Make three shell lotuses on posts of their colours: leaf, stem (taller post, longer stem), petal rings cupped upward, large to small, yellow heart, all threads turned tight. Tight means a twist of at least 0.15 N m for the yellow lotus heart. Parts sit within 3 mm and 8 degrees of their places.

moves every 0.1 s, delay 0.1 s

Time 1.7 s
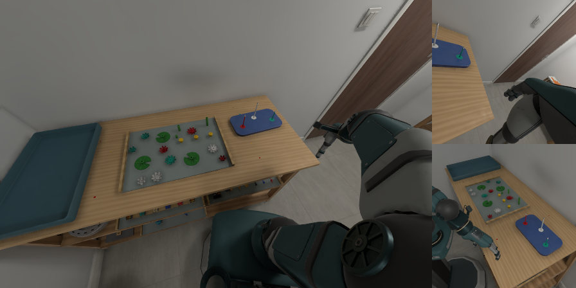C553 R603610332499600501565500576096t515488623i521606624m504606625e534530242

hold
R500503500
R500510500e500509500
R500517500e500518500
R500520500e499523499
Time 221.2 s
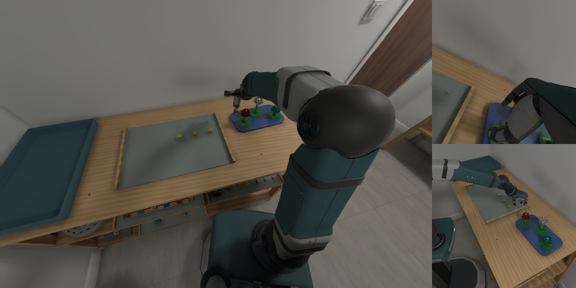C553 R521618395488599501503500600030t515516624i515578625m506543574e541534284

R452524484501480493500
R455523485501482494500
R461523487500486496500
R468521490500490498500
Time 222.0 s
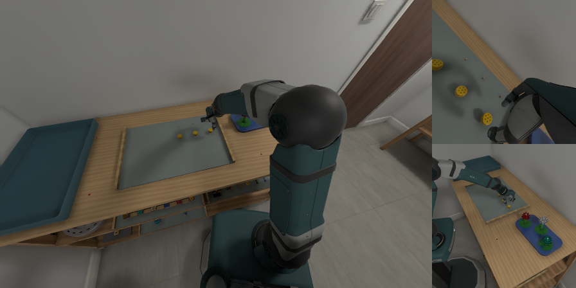C553 R493636386500600500465500594030t515516624i515578625m506543574e532537289

R498503500
R499501500
hold
hold
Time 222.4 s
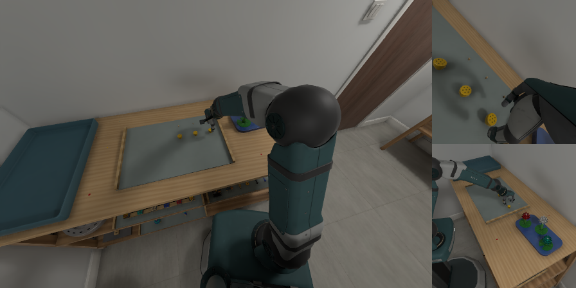C553 R492638385500600500465500594030t515516624i515578625m506543574e531537290

R500507500t500504500i500495500
R500513500
R500516500t500504500i500495500
R500513500t500504500i500495500
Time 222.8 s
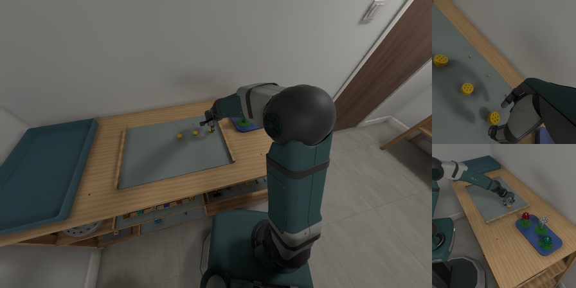C553 R492642385500600500465500594024t515519624i515573625m506543574e531539292

R500510500i500495500
R500507500t500503500i500495500
R501505500t500503500i500495500
Rt500504500i500495500
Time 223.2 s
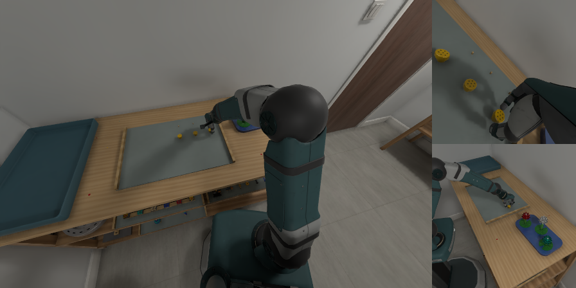C553 R492645385500600500465500594018t515522624i515568626m506543574e530539294

Rt500504500i500494500
R500499500t500504500i500494500
Rt499504500i500494500
Rt500504500i500499499
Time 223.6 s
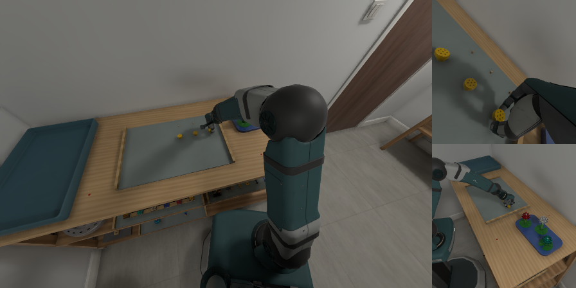C553 R492645386500600500465500594011t515527624i515563626m506543574e530540294

R500498499t500503499i501494498
R500495499t501507498i502490497m500500498
R500490500t501512497i502485496m500500497
R500486500t501512497m500500497
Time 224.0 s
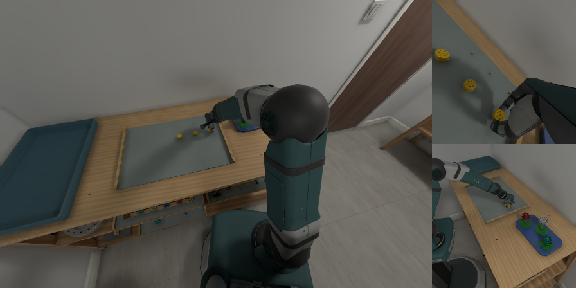C553 R492643385500600500465500594010t515527624i516561626m506543572e531539293

R500484500t501513497m500500497
R500485500m500500497
R500491500m500500497
Rm500500497
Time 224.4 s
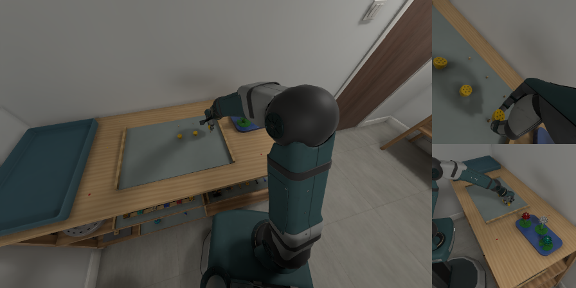C553 R492638385500600500465500594010t515527624i515560626m506544569e531537290

hold
Rm500500497
R501498500
R501492500m500500497
R502485501
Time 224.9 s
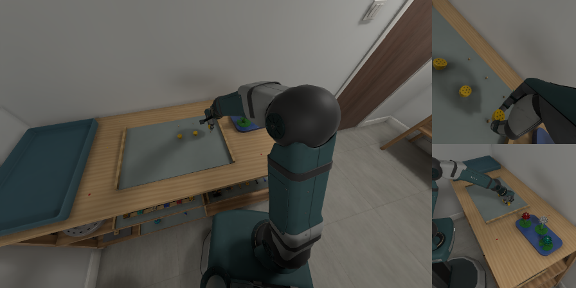C553 R492638385500600500465500594010t515527624i515560626m506544565e532537290

R506476503500501500500
R512471506500503500500m500501499
R522468512500505500500
R532469517500507500500
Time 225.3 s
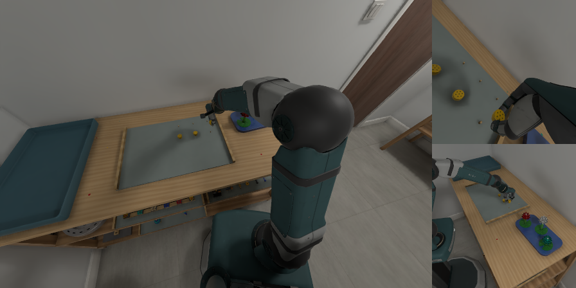C553 R495627387500600500467500595010t515527624i515561626m506544563e534535286

R542474523500509500500
R548480526500510500500
R553486528500511500500
R554489528500511500500
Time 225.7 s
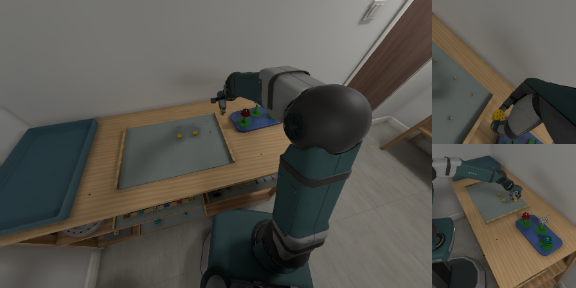C553 R512617397500600500480500598010t515527624i515561626m506545563e539536288

R555490528500511500500
R555490528500510499500
R555490528500510499500
R554490528501510500500
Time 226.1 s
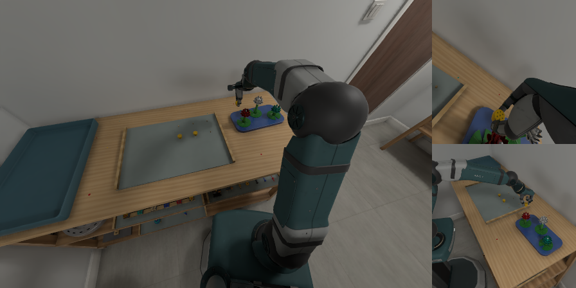C553 R533613408500600499495501600010t515527624i515561626m506545563e543539295

R550492526501509500500
R545494522500507499500
R537498518500505499500
R530501515501505500500
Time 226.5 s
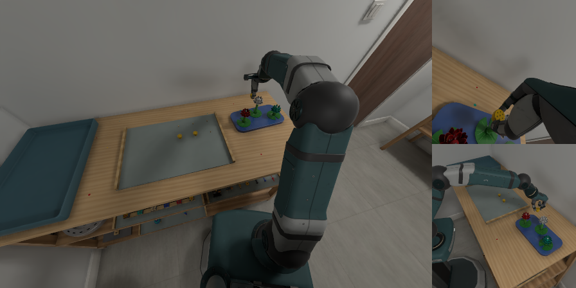C553 R552610418500600499507501600010t515527624i515561626m506545563e548543303

R521504510
R514506506501502500500
R507506503
R503504502
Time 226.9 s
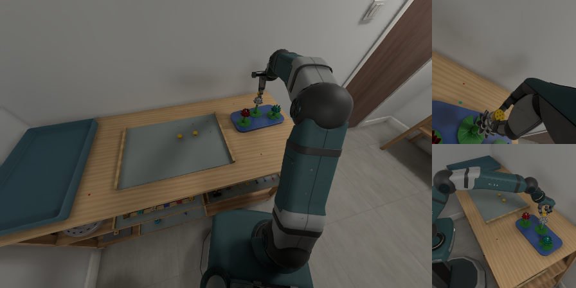C553 R560612422500600500511500599010t515527624i515561626m506545563e551546306

hold
hold
R500500499500500500500
hold
R500500500
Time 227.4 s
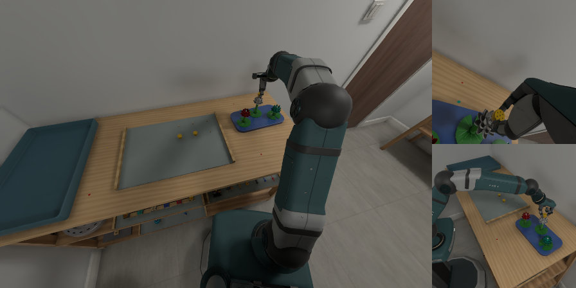C553 R560613422500600500511500599010t515527624i515561626m506545563e551546306

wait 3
R500501500
R500503500
R501505500
R501506500
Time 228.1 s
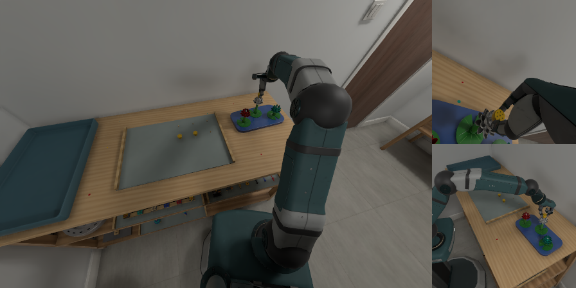C553 R560614422500600500511500599010t515527624i515561626m506545563e551546306

R500505500
hold
hold
hold
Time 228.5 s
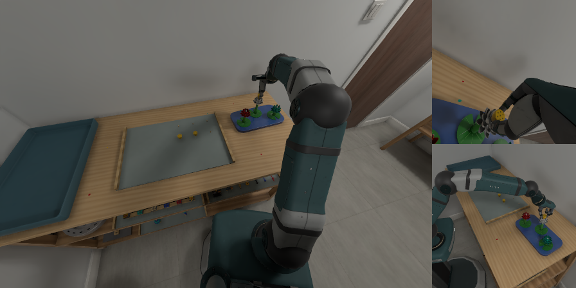C553 R560615422500600500511500599010t515527624i515560626m507545563e551546306

Rt500507498i501493498m500500501
Rt500496500i500504500m500500502
Rt498495500i501504500m500500503
Rt493497500i506503500m500500503
Rt488502500i511498500
Rt486506500i513494500m500500502
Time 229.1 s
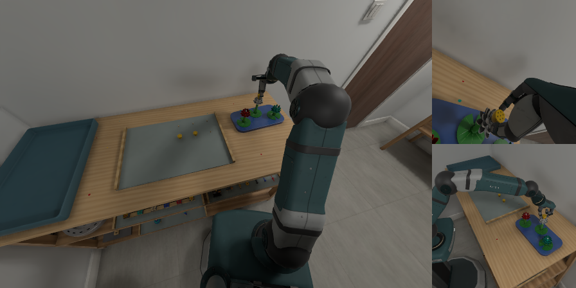C553 R560615422500600500511500599016t513523624i517564626m507545566e551546306

Rt491508500i509493500
Rt500509500i502491499m500500502
Rt508512499i495488497
Rt511513498i492486495
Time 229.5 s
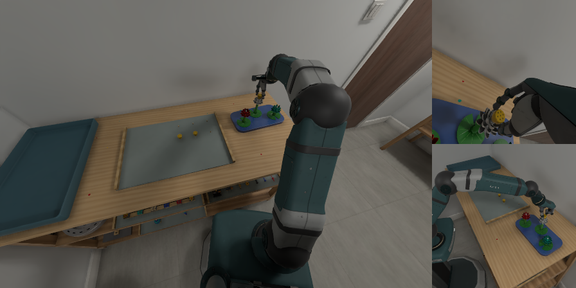C553 R560615422500600500511500599003t502532624i530555626m507545568e551546306

Rt511508499i493489496
Rt511507499
Rt512508499i494489496
Rt512509498i493489495
